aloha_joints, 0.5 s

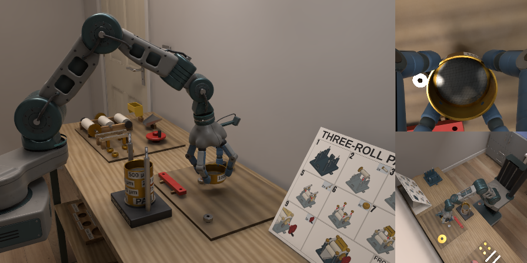R joints -36 55 31 97 -2 41 128, 637 -44 84, 19 -4 -98, -81 -57 -13, 74, tips 0 -45 157, 46 0 157, 0 48 157, -47 0 158. Torso joints 592. Base. Camera 77 -904 562, 48 82 -33, 87 -50 1
[-0.625, 0.954, 0.549, 1.685, -0.034, 0.718, 2.237, 0.46, 0.000, -0.045, 0.157, 0.046, 0.000, 0.157, 0.000, 0.048, 0.157, -0.047, 0.000, 0.158, 0.592, 0.000, 0.000, 0.000]

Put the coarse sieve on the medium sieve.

[-0.659, 0.999, 0.447, 1.756, -0.034, 0.707, 2.213, 0.37, 0.000, -0.029, 0.152, 0.023, 0.000, 0.150, 0.000, 0.023, 0.150, -0.022, 0.000, 0.150, 0.592, 0.000, 0.000, 0.000]
